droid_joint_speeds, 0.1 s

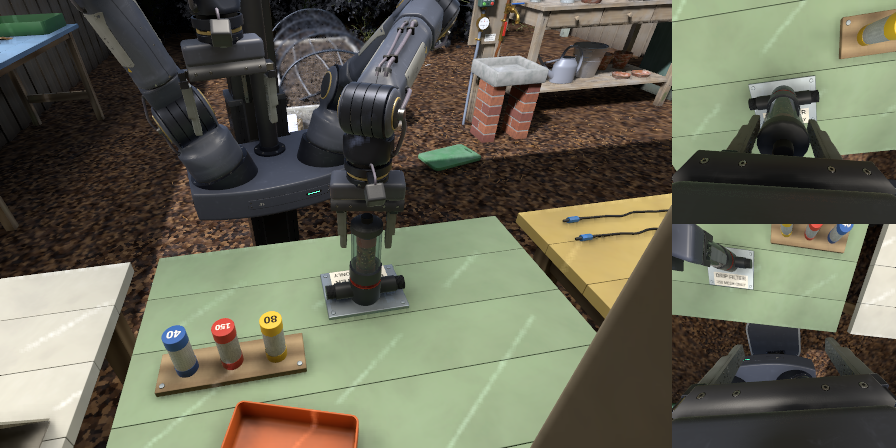R joints -9 11 24 92 -21 90 36, 376 -123 320, 0 0 -100, 0 -100 0, 110. L joints -6 51 30 73 -42 77 -160, 538 36 143, 0 0 -100, -41 -91 0, 63. Torso joints 459. Base. Camera 1003 -191 559, -75 28 -60, 37 93 -2

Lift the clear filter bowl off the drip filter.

[0.00, 0.00, 0.00, 0.00, 0.00, 0.00, 0.00, 0.00, -0.02, 0.03, 0.00, -0.07, 0.00, 0.04, -0.07, 0.79, 0.000, 0.000, 0.000, 0.00]
